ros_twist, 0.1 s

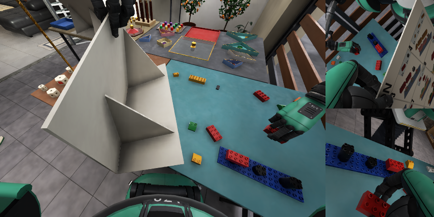R 332 -392 852, 1 -1 -100, -64 77 -1, 26, tips 15 24 124, 24 65 126, 6 65 125, -10 42 56, -22 41 51. L 400 107 1150, 8 15 -99, 47 87 17, 0, tips 25 -41 124, 23 -54 127, 5 -43 120, -10 -43 56, -22 -42 51. Base. Head 3 44. Camera 162 4 1225, 57 4 -82, 5 -100 -1

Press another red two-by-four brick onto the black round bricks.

right_twist: {linear: {x: -0.174, y: 0.109, z: 0.013}, angular: {x: -0.01, y: -0.02, z: 0.69}}
right_gripper: {position: 0.011}
right_thumb: {thumb_x: 0.000, thumb_y: 0.000, thumb_z: 0.000}
right_index: {index_x: 0.000, index_y: 0.000, index_z: 0.000}
right_middle: {middle_x: 0.000, middle_y: 0.000, middle_z: 0.000}
right_ring: {ring_x: 0.000, ring_y: 0.000, ring_z: 0.000}
right_little: {little_x: 0.000, little_y: 0.000, little_z: 0.000}
left_twist: {linear: {x: 0.000, y: 0.000, z: 0.000}, angular: {x: 0.00, y: 0.00, z: 0.00}}
left_gripper: {position: 0.000}
left_thumb: {thumb_x: 0.000, thumb_y: 0.000, thumb_z: 0.000}
left_index: {index_x: 0.000, index_y: 0.000, index_z: 0.000}
left_middle: {middle_x: 0.000, middle_y: 0.000, middle_z: 0.000}
left_ring: {ring_x: 0.000, ring_y: 0.000, ring_z: 0.000}
left_little: {little_x: 0.000, little_y: 0.000, little_z: 0.000}
cmd_vel: {linear: {x: 0.000, y: 0.000}, angular: {z: 0.00}}
head: {pan: 0.00, tilt: 0.00}
